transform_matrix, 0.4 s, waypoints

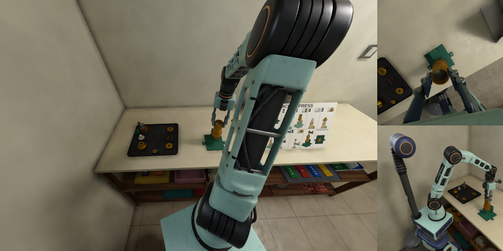R 415 -254 998, 1 -1 -100, -60 -80 0, 47. Base. Head -22 45. Camera -4 104 1498, 66 -27 -71, -38 -93 0
matrix: 0.798 -0.603 0.012 0.415 -0.603 -0.798 -0.005 -0.254 0.013 -0.003 -1.000 0.998; gripper: 0.047
base: 0.000 0.000 0.000
head: -0.385 0.784

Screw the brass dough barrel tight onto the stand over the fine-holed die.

matrix: 0.798 -0.603 0.014 0.417 -0.603 -0.798 -0.007 -0.256 0.016 -0.003 -1.000 0.985; gripper: 0.035
